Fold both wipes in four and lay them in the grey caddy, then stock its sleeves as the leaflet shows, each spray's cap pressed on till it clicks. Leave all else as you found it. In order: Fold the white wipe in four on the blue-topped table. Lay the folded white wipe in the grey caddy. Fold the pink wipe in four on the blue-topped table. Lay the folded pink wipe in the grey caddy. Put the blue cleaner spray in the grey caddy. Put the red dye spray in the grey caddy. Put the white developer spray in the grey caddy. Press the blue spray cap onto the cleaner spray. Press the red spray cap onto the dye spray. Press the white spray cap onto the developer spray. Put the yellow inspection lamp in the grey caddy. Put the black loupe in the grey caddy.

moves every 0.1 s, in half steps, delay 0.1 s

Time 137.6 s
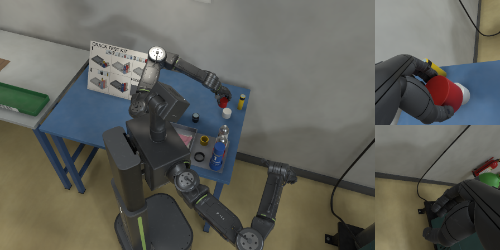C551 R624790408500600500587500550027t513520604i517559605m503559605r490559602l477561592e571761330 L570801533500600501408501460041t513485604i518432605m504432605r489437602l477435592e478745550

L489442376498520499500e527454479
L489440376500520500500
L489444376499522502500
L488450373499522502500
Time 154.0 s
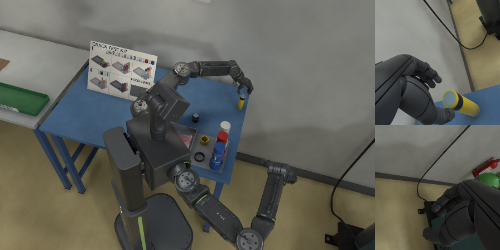C551 R624790408500600500587500550027t513520604i517559605m503559605r490559602l477561592e570761329 L604809561500600500400500493044t513488604i517432606m503432605r490432602l477430592e510759540

L496524498
L496546498t500497500i500503500m500503500r500503500l500503500
L496562498t500495500i500505500m500505500r500505500l500505500
L498560499i500505500r500505500l500505500
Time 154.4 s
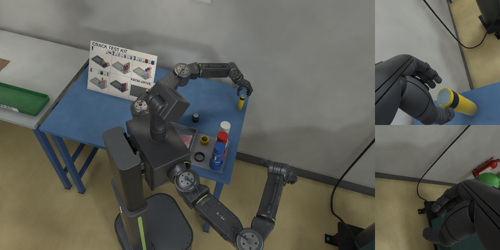C551 R624790408500600500587500550027t513520604i517559605m503559605r490559602l477561592e570761329 L604814560500600500400500493041t513487604i517434606m503433605r490433602l477432592e510761540

L496542498t500496500i500506500m500505500r500505500l500505500
Lt500497500i500506499m500505500r500505500l500505500
Lt500497500i500506500m500505500r500505500l500505500
Lt500497500i500505500m500505500r500505500l500505500
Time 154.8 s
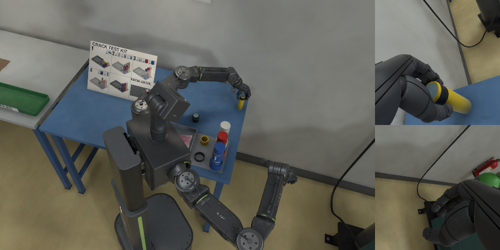C551 R624790408500600500587500550027t513520604i517559605m503559605r490559602l477561592e570761329 L604821560500600500400500493029t513482604i517441605m503440605r490440602l477439592e510765539

L497498501t500497500i500504500m500505500r500505500l500505500
Lt500501500i500499500m500505500r500505500l500505500
Lt500498500i500502500m501500500r500505500l500505500
Lt500490498i500506498m501501499
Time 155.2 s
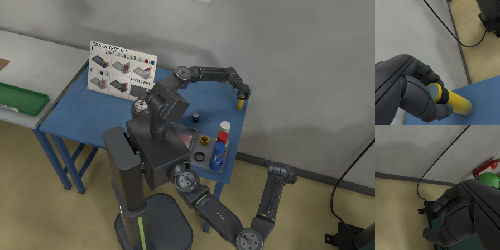C551 R624790408500600500587500550027t513520604i517559605m503559605r490559602l477561592e570761329 L604820561500600500400500492027t513483604i517443606m503444606r490446602l477445592e510765539

Lt501485497i500508498m500502499
L494496495t501488497i500506498
Re503500503 L477482483500506500500t501488497i500507498e475478515
L456466466500512500500m500504498
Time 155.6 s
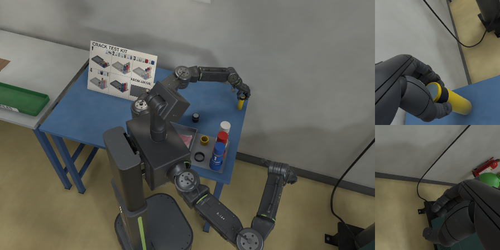C551 R624790408500600500587500550027t513520604i517559605m503559605r490559602l477561592e570761329 L604820560500600500400500493024t513480604i518444605m503443605r490449602l477447592e510765539

L428462447501518498500t501488497i499509498
L407468430500524500500t501486497i499510498m501505498
L394476420500526500500t501484496i499510497e397470543
L391478417499528502500e399472533
